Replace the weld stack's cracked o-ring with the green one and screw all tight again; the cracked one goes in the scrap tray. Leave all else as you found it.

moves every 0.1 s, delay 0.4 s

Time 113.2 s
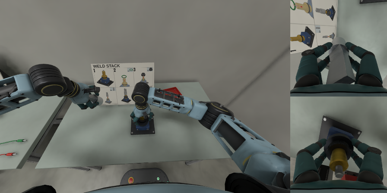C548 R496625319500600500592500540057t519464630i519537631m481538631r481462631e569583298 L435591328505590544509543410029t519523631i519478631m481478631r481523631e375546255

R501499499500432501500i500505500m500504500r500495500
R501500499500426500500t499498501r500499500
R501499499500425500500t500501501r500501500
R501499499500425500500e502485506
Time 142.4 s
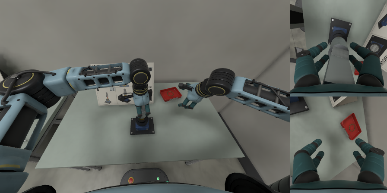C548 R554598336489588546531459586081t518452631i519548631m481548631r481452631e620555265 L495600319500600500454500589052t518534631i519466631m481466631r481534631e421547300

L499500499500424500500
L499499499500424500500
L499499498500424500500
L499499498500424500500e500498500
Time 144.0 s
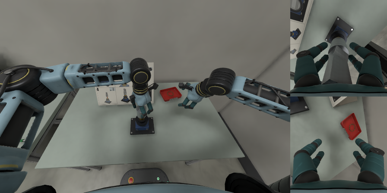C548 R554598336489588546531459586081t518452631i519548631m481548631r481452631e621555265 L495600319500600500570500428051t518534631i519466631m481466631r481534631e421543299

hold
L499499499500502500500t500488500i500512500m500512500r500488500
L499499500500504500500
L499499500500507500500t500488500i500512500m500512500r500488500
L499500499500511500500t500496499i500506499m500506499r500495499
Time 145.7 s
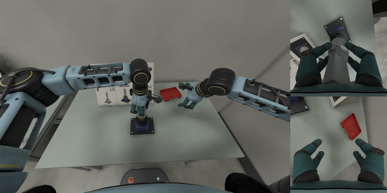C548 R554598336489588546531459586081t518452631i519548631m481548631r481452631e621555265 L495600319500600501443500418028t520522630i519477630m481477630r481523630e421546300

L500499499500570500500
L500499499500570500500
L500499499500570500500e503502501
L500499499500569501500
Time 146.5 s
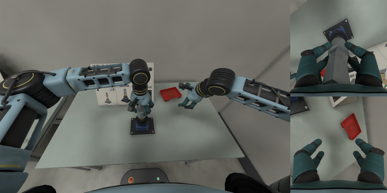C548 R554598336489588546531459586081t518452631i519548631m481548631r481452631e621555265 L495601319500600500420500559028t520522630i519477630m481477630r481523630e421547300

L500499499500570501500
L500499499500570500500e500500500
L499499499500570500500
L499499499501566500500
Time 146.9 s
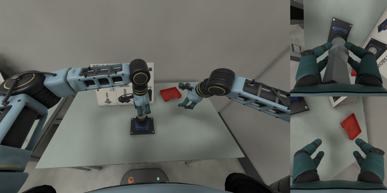C548 R554598336489588546531459586081t518452631i519548631m481548631r481452631e621555265 L495600319500600500486500599028t520522630i519477630m481477630r481523630e421548300

L499499499501547500500
L499499499501526500500
Lt497477490i501538479m501536480r501463480
L499498500i501538479m501534481r501463480
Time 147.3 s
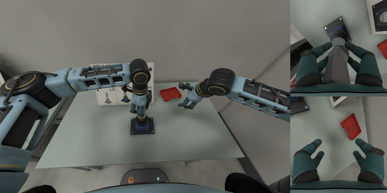C548 R554598336489588546531459586081t518452631i519548631m481548631r481452631e621555265 L495601319500600499560501580028t520521630i519477630m481477630r481523630e421548300

L499498500500504500500i501538479m502534481r501463480
Li502538479m502534481r502463480
Li502538479m502534481r502463480
Lt498488496i501521492m501518493r501480492
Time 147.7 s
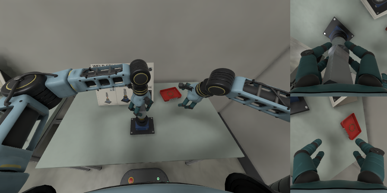C548 R554598336489588546531459586081t518452631i519548631m481548631r481452631e620555265 L495601319500600500575500566028t522521630i519477630m481479630r481523630e421549300

L499497500t500500501i500501500m500500499r500501500
L499489500t500502500i500498500m500498500r500502500
L499475500t499504500i500497500m500496500r500504500
L499460500t499511500i500491500m500490500r500510500e501480499
L499450499t498525501i500476500m500476500r500525500e504475499
L497445499501499500500t498521501i500480500r500521500e504473498
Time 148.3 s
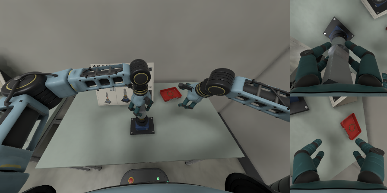C548 R554598336489588546531459586081t518452631i519548631m481548631r481452631e620555265 L495600319500600500576500565032t523523630i519474631m481476630r481525630e421549300

L493443499502497500500t498513500m500485500r500513500e500474496
L478451499505489499500t498504500e484478491
L456467500510478497500e460486482
L436485502515468495500e438496471
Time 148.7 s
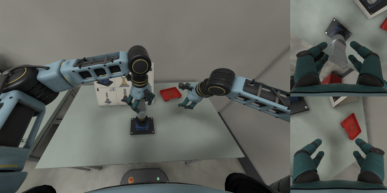C548 R554598336489588546531459586081t518452631i519548631m481548631r481452631e620555265 L495585319500600500577500564071t521544631i519457631m481458631r481544631e421541299

L423497502518462493500e425505459
L418502502519460490500e426511449
L419504502519459488500e428516439
L426505502517463488500e440516437
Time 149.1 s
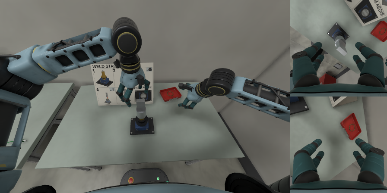C548 R554598336489588546531459586081t518452631i519548631m481548631r481452631e620555265 L483573320502599510562491578080t519548631i519452631m481452631r481548631e410536294

L438505501513469489500
L456504500509479491500
L476502500505488495500
L490501500
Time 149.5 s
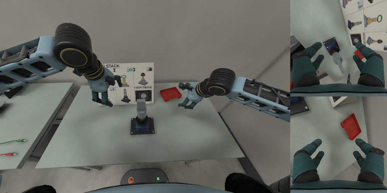C548 R554598336489588546531459586081t518452631i519548631m481548631r481452631e621555265 L458573322505594533520466592080t519548631i519452631m481452631r481548631e386540276

hold
hold
hold
hold
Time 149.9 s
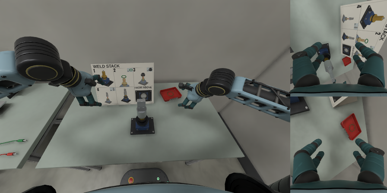C548 R554598336489588546531459586081t518452631i519548631m481548631r481452631e621555265 L447574323505591542500458591080t519548631i519452631m481452631r481548631e379543265

hold
hold
L501500499
hold
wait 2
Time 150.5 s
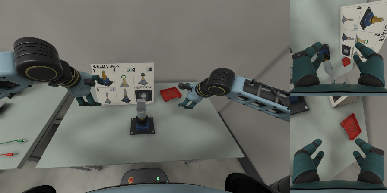C548 R554598336489588546531459586081t518452631i519548631m481548631r481452631e621555265 L447574323505591542500458591080t519548631i519452631m481452631r481548631e379543264

hold
hold
hold
hold
hold
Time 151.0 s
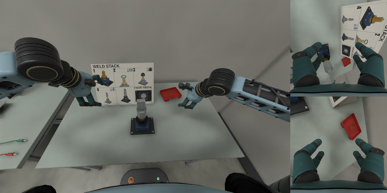C548 R554598336489588546531459586081t518452631i519548631m481548631r481452631e621555265 L447575323505591542500458591080t519548631i519452631m481452631r481548631e379543265

hold
hold
hold
hold
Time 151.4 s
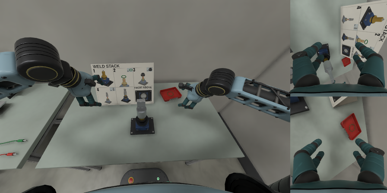C548 R554598336489588546531459586081t518452631i519548631m481548631r481452631e621555265 L447575323505591542500458591080t519548631i519452631m481452631r481548631e379543265

hold
hold
hold
hold
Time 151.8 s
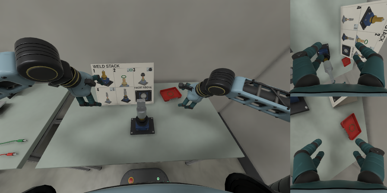C548 R554598336489588546531459586081t518452631i519548631m481548631r481452631e621555265 L447575323505591542500458591080t519548631i519452631m481452631r481548631e379543265

done
